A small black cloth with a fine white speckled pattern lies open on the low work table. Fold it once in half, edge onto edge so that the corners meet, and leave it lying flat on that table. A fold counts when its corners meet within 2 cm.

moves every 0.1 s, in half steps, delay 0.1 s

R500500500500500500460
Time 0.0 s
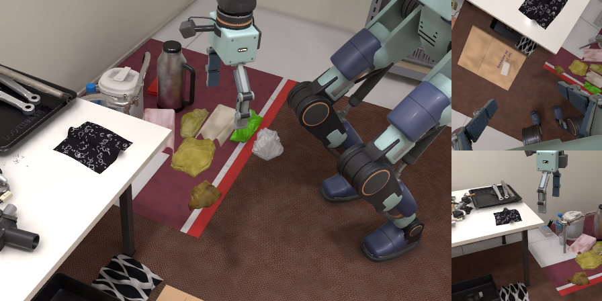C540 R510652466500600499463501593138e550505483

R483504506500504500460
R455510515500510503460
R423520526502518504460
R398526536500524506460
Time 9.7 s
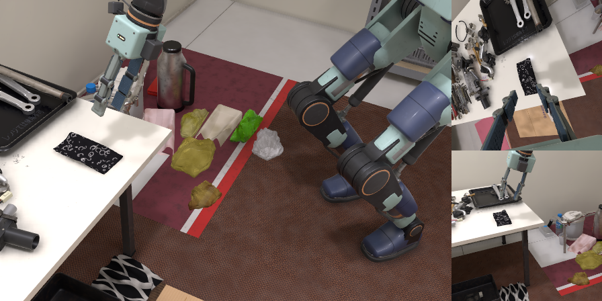C540 R452658471464592484547533582050e533527496

hold
hold
hold
hold
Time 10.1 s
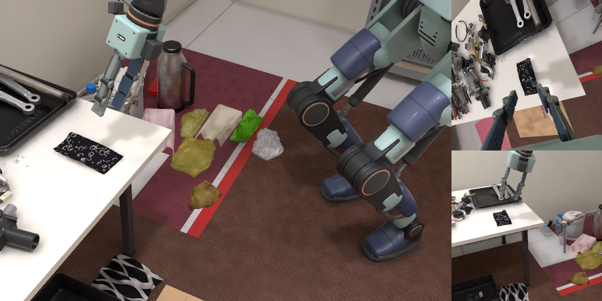C540 R452658471464592484547533582050e533527496

done
